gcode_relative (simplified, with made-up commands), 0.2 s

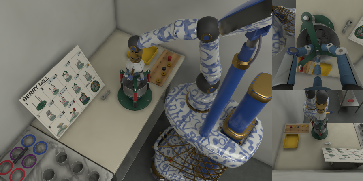R 383 169 177, 1 0 -100, 100 -6 1, 24, tips 0 -19 146, 17 10 146, -19 11 146. Base. Camera -158 788 1222, 38 -44 -82, -75 -66 1

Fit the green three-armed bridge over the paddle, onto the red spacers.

G91 G1 X-0.8 Y-0.4 Z-0.9 A0.0 B0.0 C0.0 S10.8
M100 (thumb) 0.0 -14.1 6.7
M100 (index) 16.6 8.5 8.8
M100 (middle) -16.7 10.1 9.6
